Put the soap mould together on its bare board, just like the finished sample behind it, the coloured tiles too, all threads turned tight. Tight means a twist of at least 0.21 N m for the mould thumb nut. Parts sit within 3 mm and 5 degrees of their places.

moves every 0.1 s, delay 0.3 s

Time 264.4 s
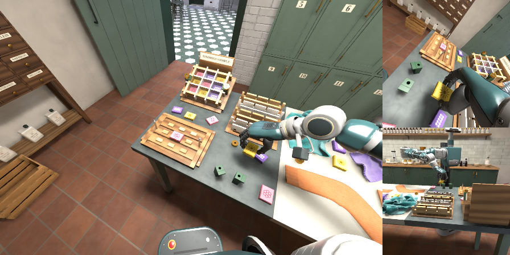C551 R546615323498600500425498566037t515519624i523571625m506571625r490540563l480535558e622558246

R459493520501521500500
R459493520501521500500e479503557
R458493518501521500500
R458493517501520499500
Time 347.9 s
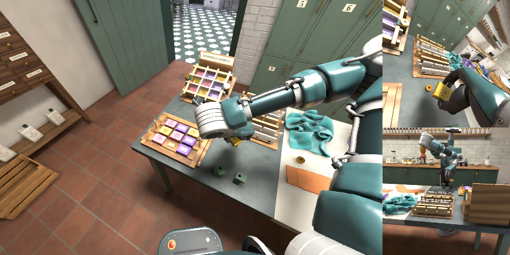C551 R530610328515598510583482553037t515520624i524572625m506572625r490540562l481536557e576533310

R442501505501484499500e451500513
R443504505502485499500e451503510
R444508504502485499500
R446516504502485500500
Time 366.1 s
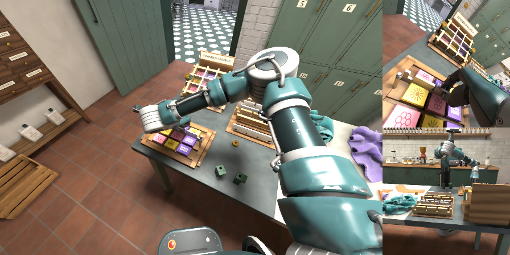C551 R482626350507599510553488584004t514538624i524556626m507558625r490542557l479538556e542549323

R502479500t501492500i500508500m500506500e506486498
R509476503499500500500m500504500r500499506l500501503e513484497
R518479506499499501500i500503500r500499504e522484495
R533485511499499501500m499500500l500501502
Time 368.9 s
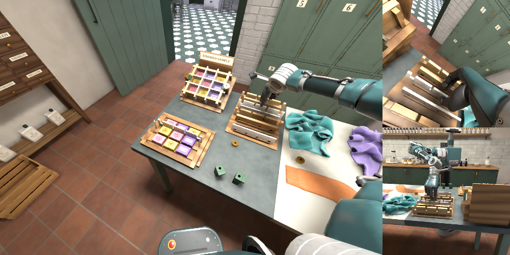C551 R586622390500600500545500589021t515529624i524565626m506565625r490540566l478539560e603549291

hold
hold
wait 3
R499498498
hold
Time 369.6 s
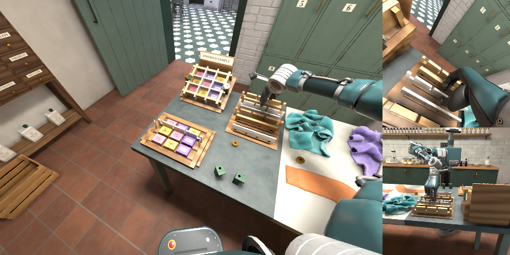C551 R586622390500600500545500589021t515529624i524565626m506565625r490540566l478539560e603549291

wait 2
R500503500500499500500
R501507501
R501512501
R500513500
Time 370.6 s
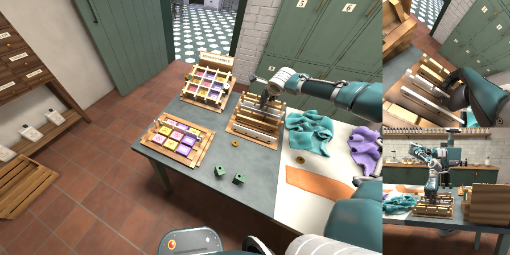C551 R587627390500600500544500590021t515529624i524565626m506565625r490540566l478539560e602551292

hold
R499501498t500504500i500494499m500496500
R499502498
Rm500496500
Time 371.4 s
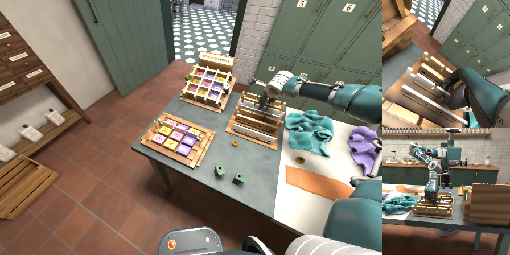C551 R587628390500600500544500590011t515533624i524559625m506559625r490540566l478539560e602552293

R499500499i500494500m500495500
Rt500502500m500495500
Rt500503499i499499499m500499499
Rt501510497i498498498m500498498r500500498l501500498
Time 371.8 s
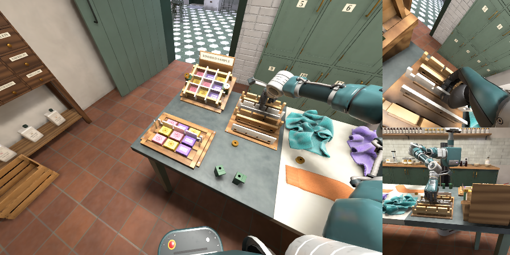C551 R587628390500600500544500590003t515536624i524555626m506555626r490540566l478539560e602552293

Rt502515495i498496498m500496497r500500497
Rt502515495i499494498m500495497l501500497
Rm500494497l502498499
Ri499493497
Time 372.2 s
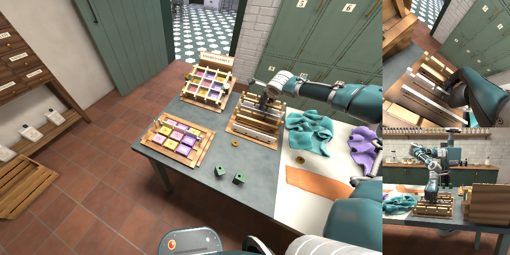C551 R587628390500600500544500590001t515538624i523555626m506554625r490540564l479539558e602552293

Rt501512495m499494497l501498500
Rl501499500
hold
Rt501513496l501499501
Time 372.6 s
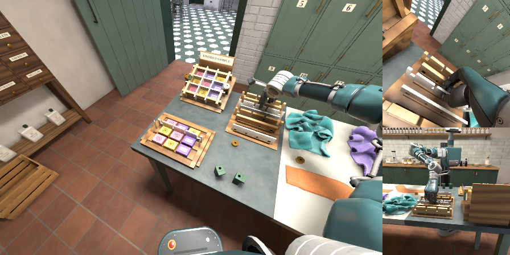C551 R587628390500600500544500590001t515538624i524554625m507554625r490540563l480538557e602552293

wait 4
R499488499
R498477498e501491498
R494466497e502486495
R487462494
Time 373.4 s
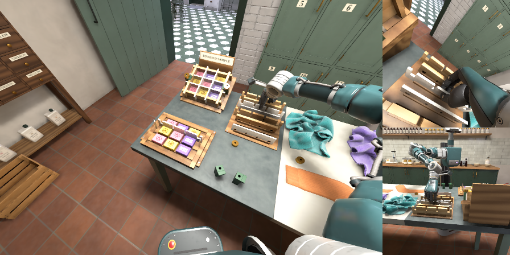C551 R587628390500600500544500590001t515538624i524554625m506554625r490540563l480536558e602551292

R475464489
R463470483
R456475479
R453476478e496488502
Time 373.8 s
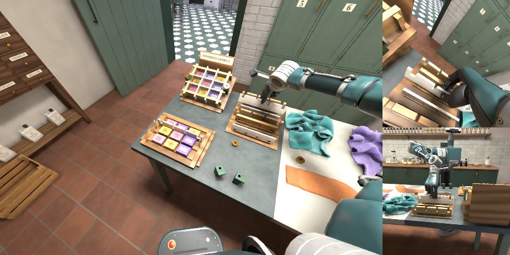C551 R584615389500600501544500590001t515538624i524554625m506554625r490540563l480536558e604546290

R450480477e493486505
R449484477e490486508
R448490476e487490512
R448493476e485491514
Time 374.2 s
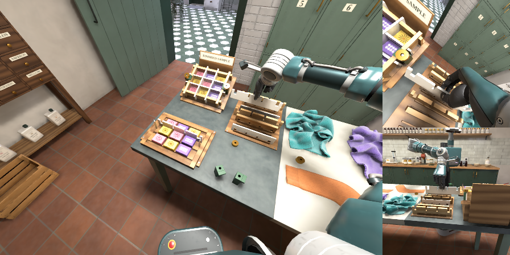C551 R566605381500600501544499590001t515538624i524554625m506554625r490540563l480536558e602541290

R447496476e482491516
R447496476e478490518
R447497476e475490520
R447498476500500500500e473491521
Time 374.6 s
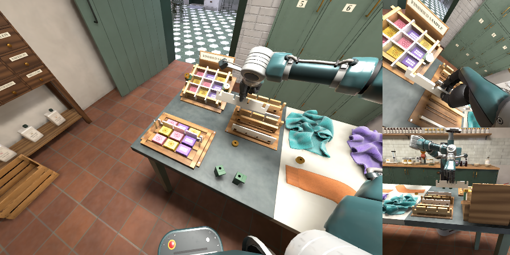C551 R543601370500600500544500590001t515538624i524554625m506554625r490540563l480536558e596537295

R447499476e468492522
R448499475e466492521
R448500475e462494521
R447500476e460494520
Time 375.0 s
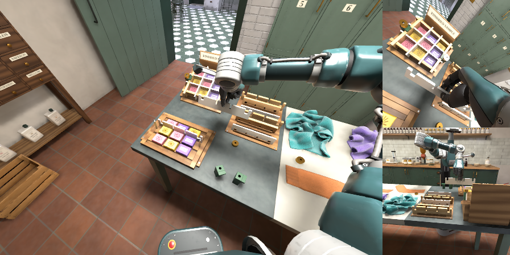C551 R525601362500600501544500590001t515538624i524554625m506554625r490540563l480536558e585533304

R447502476500500500500e457495519
R447502476e454497518
R448504476e452500516
R450505477e452502513
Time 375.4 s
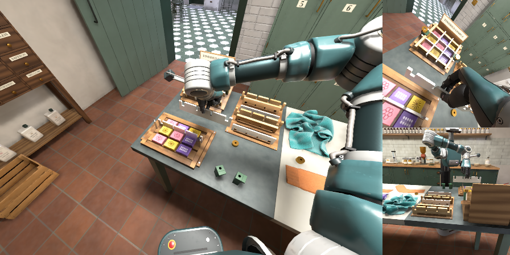C551 R501601351500600500544500590001t515538624i524554625m506554625r490540563l480536558e569529312

R458511480e458505510
R468517485
R482527491
R492533496
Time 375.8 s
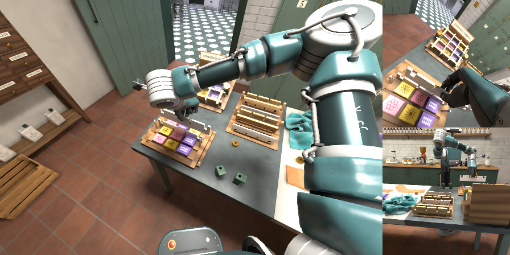C551 R482604342500600500544500590001t515538624i524554625m506554625r490540563l480536558e550530318

R498530498
R500522499
R499512498
R499505499501500500500
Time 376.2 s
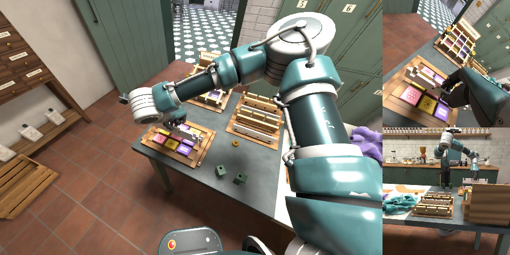C551 R477614339500600500544500590001t515538624i524554625m506554625r490540563l480536558e543537321

hold
R500500499
hold
R499500499
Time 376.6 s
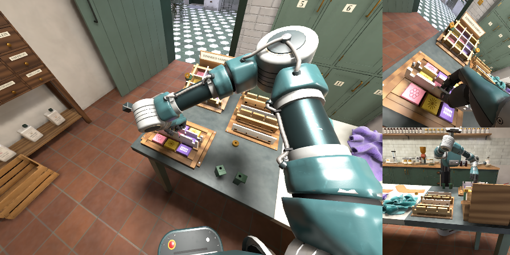C551 R477619339500600500544500590001t515538624i524554625m506554625r490540563l480536558e543539321

R499500499
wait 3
R499501499
R499503499500500499500
R499505499
R499506499
R500508499e498503501
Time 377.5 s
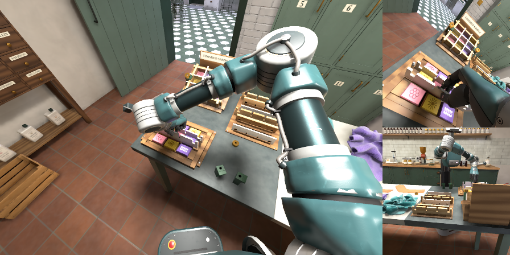C551 R477620339500600500544500590001t515538624i524554625m506554625r490540563l480536558e542540321

R500509499e497504501
R499509499e497505501
R499508499e498506501
R499507499e498505501
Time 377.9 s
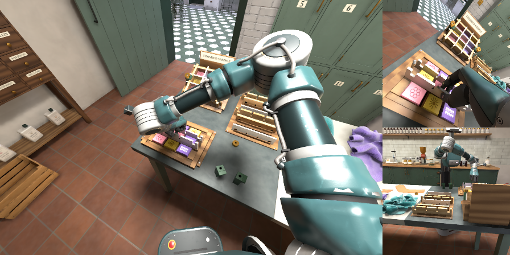C551 R477623339500600500544500590001t515538624i524554625m506554625r490540563l480536558e541541322

R499505499
R499503499
hold
R500500499
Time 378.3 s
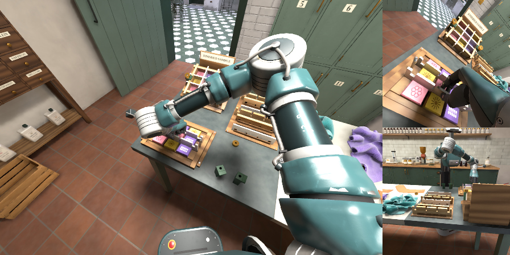C551 R477626339500600500544500590001t515538624i524554625m506554625r490540563l480536558e541543322

hold
hold
R499500499
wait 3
R499501499
hold
hold
Rt501510497i499495498m500496498l500499501
R499500499t500503499i500498499m500498499l500499500
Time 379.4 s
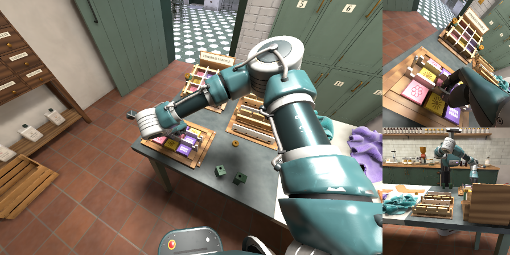C551 R477627340500600500544500590004t515536624i524555625m506555625r490540563l480536558e541543322

Rt500499500i500501500m500501500l500501500
Rt500499500i500501500m500501500l500501500
Rt500498500i500502500m500502500
R500497499t500498500i500503500m500503500
R500489499t500494500i500507500m500507500r500500501
R501480500t500494500i500508500m500508500r500500502l500501501
R507476502i499507500l500501500
R517478504r500500502l500501500
R531483509l500501500e533487493
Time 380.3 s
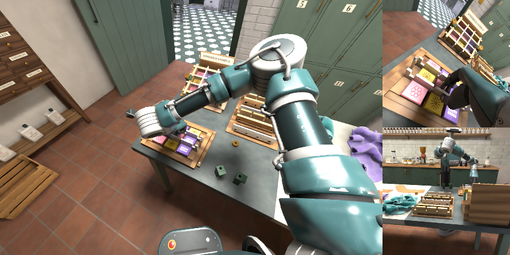C551 R477623340500600500544500590015t515531624i524561625m506562625r490540564l479537559e542541322

R542489513l500501500e542489490
R550493515e549493487
R552495515l500501501e551496484
R553496516e550498481
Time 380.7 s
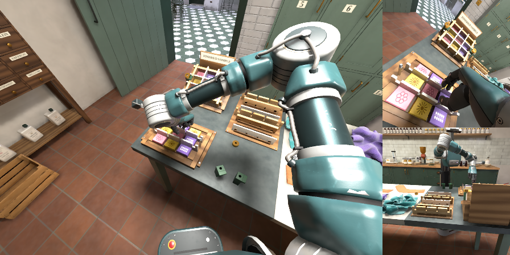C551 R489616344500600501544499590020t515529624i523565625m506565625r490540566l479538559e554536319

R552497516e548501479
R552498516e546504477
R552499516e544505475
R553500516499500500500e541506473
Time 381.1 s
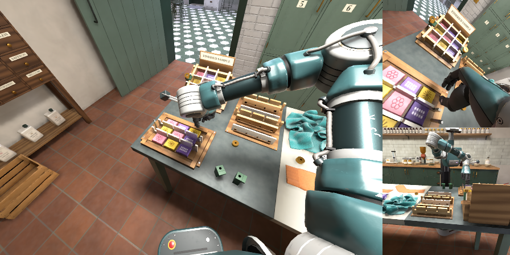C551 R510615351500600501544499590020t515529624i523565625m506565625r490540566l479539560e574535311

R552501516
R552501516e538518472
R552503516
R553504516
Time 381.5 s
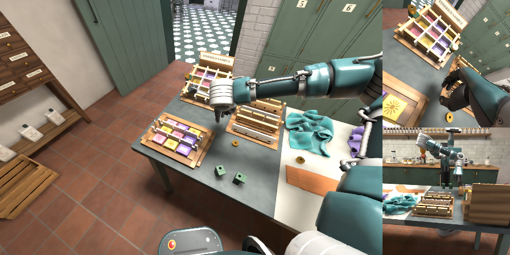C551 R534614359500600500544500590021t515529624i523565625m506565625r490540566l479539560e591537301

R552505516
R552505516
R551506516e519517478
R548506515e514515483
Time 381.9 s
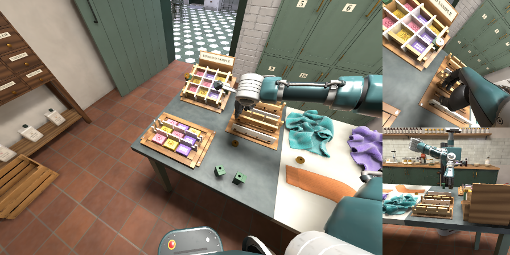C551 R556616366500600500544500590021t515529624i523565625m506565625r490540566l479539560e603544290

R542508512e510511487
R530508509e505506493
R518509505e503505496
R508506502e501503499
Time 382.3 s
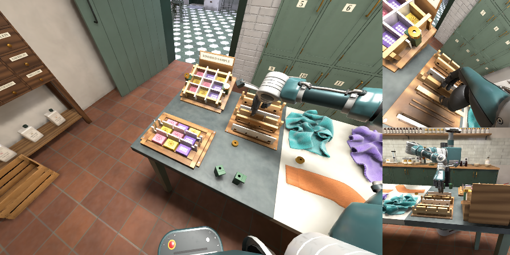C551 R573619372500600500544500590021t515529624i523565625m506565625r490540566l479539560e609549283

R503503500e500500500
R500501499500500500500
hold
hold
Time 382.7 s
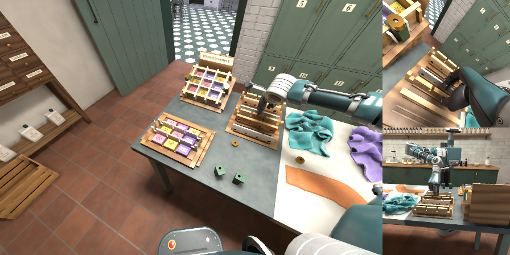C551 R578622373501600500544500590021t515529624i523565625m506565625r490540566l479539560e610550282

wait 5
R499498499
hold
hold
hold
R500503499
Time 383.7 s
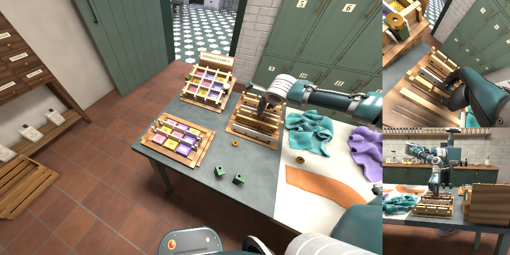C551 R578622374500600500544500590021t515529624i523565625m506565625r490540566l479539560e610550282

R501507500
R501511500
R500513500
R500511499
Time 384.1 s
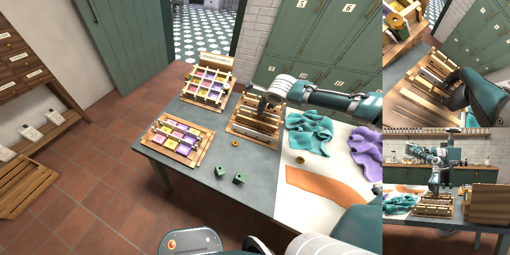C551 R578623374500600500544500590021t515529624i523565625m506565625r490540566l479539560e609550283

R499507499
R499503499
hold
hold
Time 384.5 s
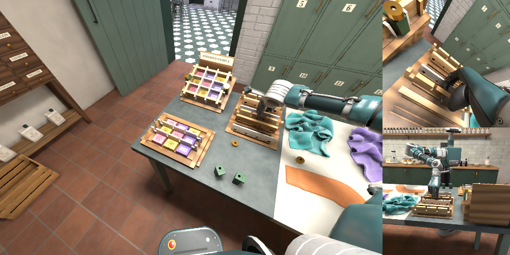C551 R579628374500600500544500590021t515529624i523565625m506565625r490540566l479539560e609552283

Rt500502500i500498500m500498500
R499500498t500505500i500496500m500496500
Ri500496500m500496500
Rt500504500i500496500m500496500
Rt500504500i500495500m500496500
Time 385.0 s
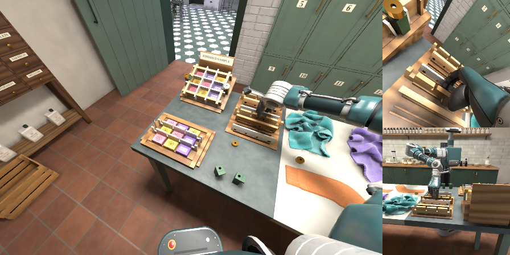C551 R579628374500600500544500590017t515531624i523563625m506563625r490540566l479539560e609552284

Rt500504500m500496500
Rt500499500i500495500m500500501
Rt500503499i500499499m500499499
Rt501509497i499497498m500497498r500500498l500501498
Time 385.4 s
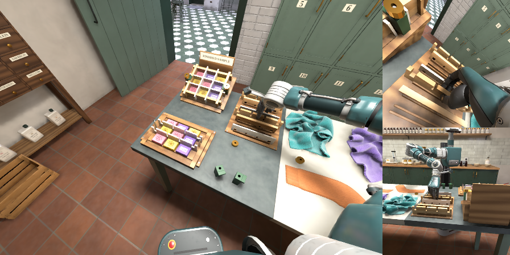C551 R579628374500600500544500590009t515534625i524559626m506558625r490540566l479539560e609552283

Rt502516495i499496498m500494497r500500497l501500497
Ri499494498l501500497
Rl502498499
Rt501513496i499493498
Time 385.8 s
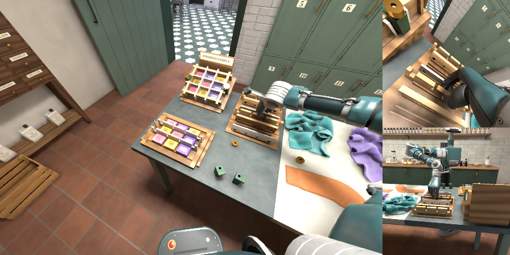C551 R579628374500600500544500590008t515535624i523558625m507558625r490540564l479539558e609552283

hold
Rl501499500
Rm499494497
Rl501499501
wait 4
R499488499
R498476499
R493464499
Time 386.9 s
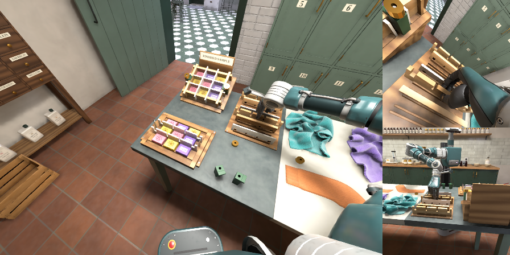C551 R579628374500600500544500590007t515536624i524558625m506558625r491540563l481536558e609552283

R486460498
R471462496e495486505
R458468495e489483513
R448476494500500500500
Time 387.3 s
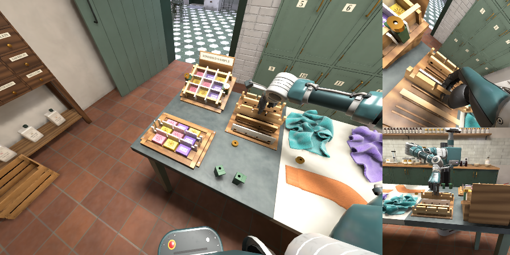C551 R575614374500600500544500590007t515536624i524558625m506558625r491540563l481536558e610549282

R444482493
R442490492
R442497492e473490529
R442501492e469490530
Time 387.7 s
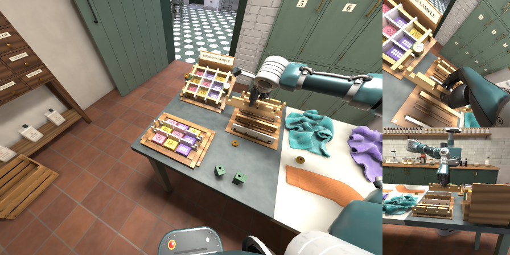C551 R557606371500600500544500590007t515536624i524558625m506558625r491540563l481536558e604543289

R441502493e466491530
R441504492e463496530
R441505492e461498529
R442506492e459499527
